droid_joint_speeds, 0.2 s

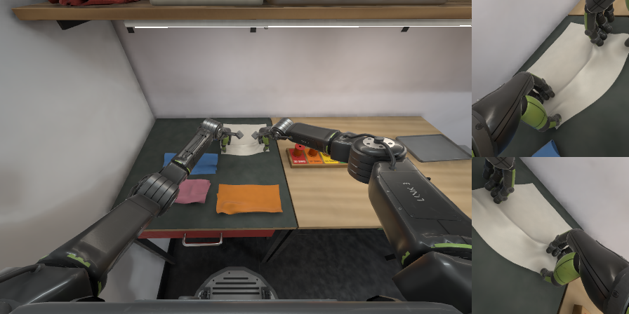R joints 77 20 -103 52 -112 33 -146, 684 -136 836, 4 0 -100, 97 25 4, 35, tips 15 23 124, 21 72 125, 4 73 125, -13 70 122, -28 72 109. L joints 54 -1 -35 45 19 -54 13, 682 46 836, 3 -1 -100, -97 24 -3, 37, tips 15 -17 124, 21 -68 125, 4 -71 125, -13 -67 122, -28 -69 109. Torso joints 448. Base. Head 0 49. Camera 101 -1 1415, 66 0 -75, 0 -100 0

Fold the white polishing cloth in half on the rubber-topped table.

[0.00, -0.01, 0.00, -0.02, 0.01, 0.00, -0.02, 0.81, 0.000, 0.031, -0.006, 0.000, -0.014, 0.000, 0.000, -0.008, 0.005, 0.000, 0.000, 0.000, 0.000, 0.000, 0.000, 0.01, 0.00, 0.00, -0.02, 0.00, 0.01, -0.01, 0.70, 0.004, -0.007, 0.000, 0.000, 0.008, 0.005, 0.000, 0.010, -0.004, 0.000, 0.000, 0.000, 0.000, 0.006, 0.000, 0.000, 0.000, 0.000, 0.00, 0.00, 0.00]
